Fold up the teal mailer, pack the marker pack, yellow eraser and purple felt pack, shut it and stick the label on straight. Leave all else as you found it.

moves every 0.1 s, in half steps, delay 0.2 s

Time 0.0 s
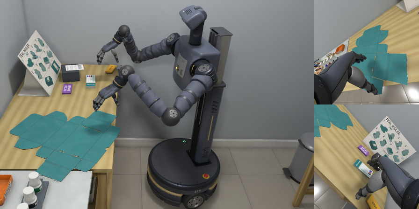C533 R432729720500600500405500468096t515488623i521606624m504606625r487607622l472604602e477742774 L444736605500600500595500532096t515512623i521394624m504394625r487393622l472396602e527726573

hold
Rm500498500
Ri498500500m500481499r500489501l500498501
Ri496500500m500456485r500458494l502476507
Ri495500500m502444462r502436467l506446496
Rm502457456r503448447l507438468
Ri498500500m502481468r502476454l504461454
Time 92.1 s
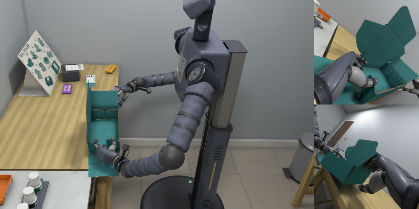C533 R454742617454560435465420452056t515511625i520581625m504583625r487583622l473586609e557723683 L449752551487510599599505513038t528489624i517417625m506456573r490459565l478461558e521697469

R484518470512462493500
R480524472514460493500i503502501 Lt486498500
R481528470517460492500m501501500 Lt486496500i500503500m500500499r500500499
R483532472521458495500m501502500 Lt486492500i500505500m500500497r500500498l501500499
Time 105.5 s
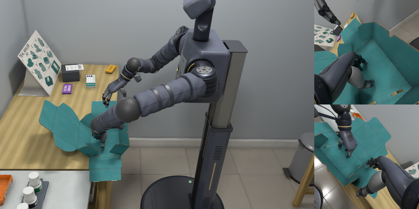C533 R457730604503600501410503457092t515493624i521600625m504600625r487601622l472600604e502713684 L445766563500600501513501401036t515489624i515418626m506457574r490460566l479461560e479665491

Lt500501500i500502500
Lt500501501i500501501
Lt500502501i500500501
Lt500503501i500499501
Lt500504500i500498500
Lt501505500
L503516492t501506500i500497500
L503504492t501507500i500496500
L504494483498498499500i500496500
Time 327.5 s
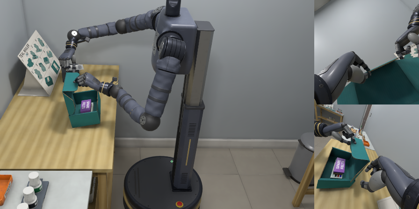C533 R387720662516594469467476409019t515523624i515570626m506543574r490540566l479539559e453676739 L403714622409540514541591506000t515462624i517449625m506455563r490457556l478458551e502717549

L510462500502500468500
L507472500502500475500
L504484501501500484500
hold
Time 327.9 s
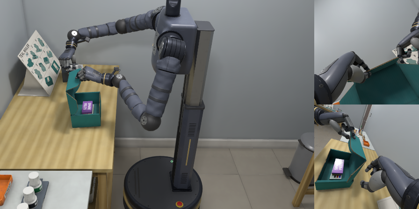C533 R387720662516594469467476409019t515523624i515570626m506543574r490540566l479539559e453676739 L406707622419556515558581508000t515462624i517450625m506455563r490457556l478458551e502717550

hold
L500500500
hold
hold
hold
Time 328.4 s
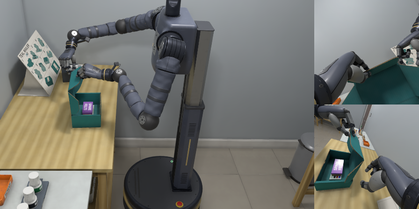C533 R387720662516594469467476409019t515523624i515570626m506543574r490540566l479539559e453676739 L406705622423562515563577509000t515462624i517449625m506455563r490457556l478458551e500717550

hold
Lt501490497i502511496
Lt500501500i500501500
Lt500502500i500499500
Lt500503500i500498500
Lt500503500i500497500
Lt500507500i499490500m500500502r500501502l500501501
Lt500514500i498482500m500503504r500504503l501503503
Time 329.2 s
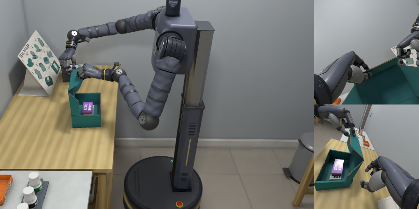C533 R387720662516594469467476409019t515523624i515570626m506543574r490540566l479539559e453676739 L406705622423562515563577509000t515464624i517447625m506455563r490457556l478458551e500717550

Lt500511500m500501507r500501505l500502504
Li499490500m500500504r500501504l501502506
Lm500500503r500498505
Lm500499504r500501505l501500504
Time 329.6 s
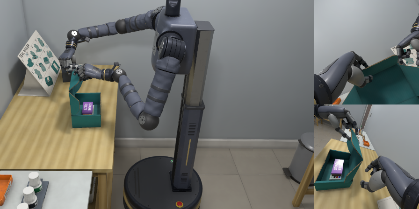C533 R387720662516594469467476409019t515523624i515570626m506543574r490540566l479539559e453676739 L406705622423562515563577509018t515476624i515430625m506457568r490459560l478460554e500717550

Lm500499504r500501504l500500502
Lm500499504r500501503l500500502
hold
L508492498
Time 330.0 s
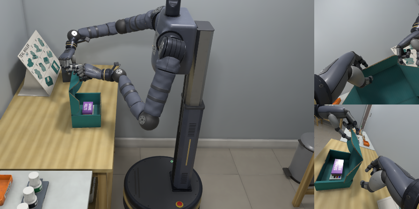C533 R387720662516594469467476409019t515523624i515570626m506543574r490540566l479539559e453676739 L406705622423562515563577509020t515478624i515429625m506456572r490460565l478461559e500717550

L521480495m500500501
L530474481501504496500
L530474462499512487500
L523482448497518479500e492454412
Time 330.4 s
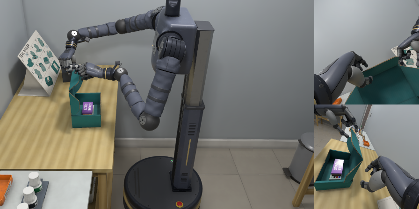C533 R387720662516594469467476409019t515523624i515570626m506543574r490540566l479539559e453676739 L409702621423562516564577509020t515478624i515429625m506456574r490460566l478461560e501717550

L511492440498522474500e485434398
L502498436497524472500
L501500438497524472500
L501500441497524472500
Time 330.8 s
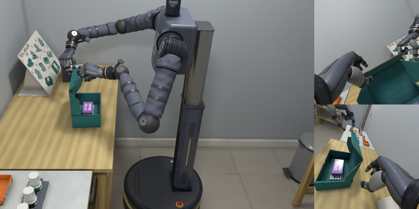C533 R387720662516594469467476409019t515523624i515570626m506543574r490540566l479539559e453676739 L414700611437573524575566498020t515478624i515429625m506456574r490460566l478461560e500708533

L500500442497526472500
L496504445498526474500
L492508451497528476500
L485510458496530478500
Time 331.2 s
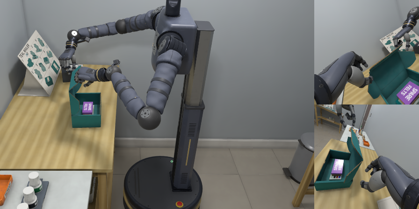C533 R387720662516594469467476409019t515523624i515570626m506543574r490540566l479539559e453676739 L414700598458585532585549482020t515478624i515429625m506456574r490460566l478461560e500688513

L479512467496532481500
L474516475496532485500
L466518482496534488500
L463518487497534491500
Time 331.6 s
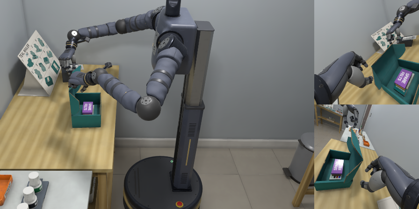C533 R387720662516594469467476409019t515523624i515570626m506543574r490540566l479539559e453676739 L412703590479591536585536461020t515478624i515429625m506456574r490460566l478461560e498670504

L462520491496536492500
L462522496494536494500e448510527
L463520497494536494500
L466526496497536493500
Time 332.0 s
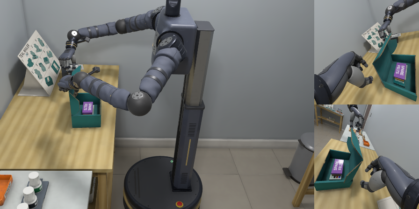C533 R387720662516594469467476409019t515523624i515570626m506543574r490540566l479539559e453676739 L404707587494593537574528440020t515478624i515429625m506456574r490460566l478461560e490666506

L469538499497532493500
L478548500498522496500
L491548503498510499500
L501536503
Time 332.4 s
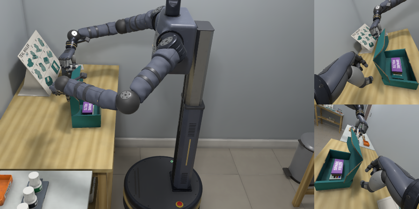C533 R387720662516594469467476409019t515523624i515570626m506543574r490540566l479539559e453676739 L397714586507594534559524423020t515478624i515429625m506456574r490460566l478461560e478671514

L503516499499500502500
hold
L500500500
hold
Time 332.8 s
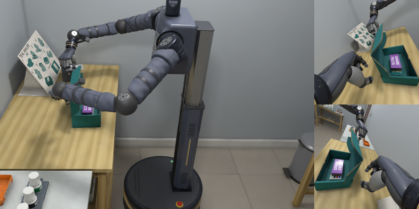C533 R387720662516594469467476409019t515523624i515570626m506543574r490540566l479539559e453676739 L397720586508594534557523421020t515478624i515429625m506456574r490460566l478461560e476675518

hold
hold
hold
Le501514506
Le505532513
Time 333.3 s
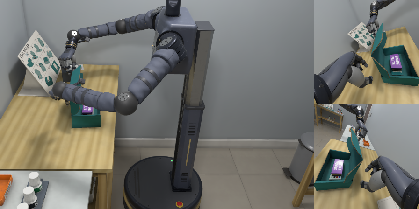C533 R387720662516594469467476409019t515523624i515570626m506543574r490540566l479539559e453676739 L397720586508594533557523421020t515478624i515429625m506456574r490460566l478461560e476675518

Le508544520
Le509546523
Le508546527
Le506546531
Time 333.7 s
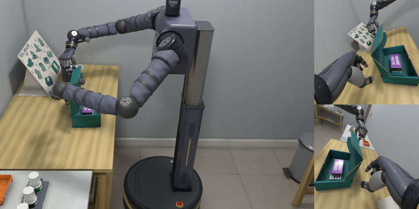C533 R387720662516594469467476409019t515523624i515570626m506543574r490540566l479539559e453676739 L397720586508594534557523421020t515478624i515429625m506456574r490460566l478461560e477680520

Le505546535
Le503544538
Le503542543
Le501540544
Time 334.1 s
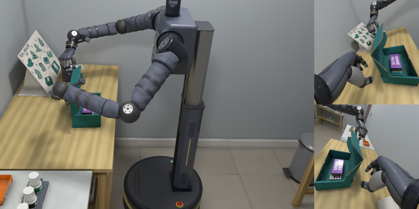C533 R387720662516594469467476409019t515523624i515570626m506543574r490540566l479539559e453676739 L397720586508594534557523421020t515478624i515429625m506456574r490460566l478461560e479690526

Le499528533
hold
hold
hold
